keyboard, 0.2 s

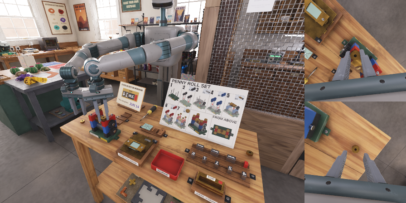R -460 463 744, 0 100 0, -99 1 11, 48. L -253 396 587, 0 100 1, -94 0 -35, 27. Base. Camera 538, 0 46 89, 100 1 0

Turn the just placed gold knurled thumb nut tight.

L> e24 x10
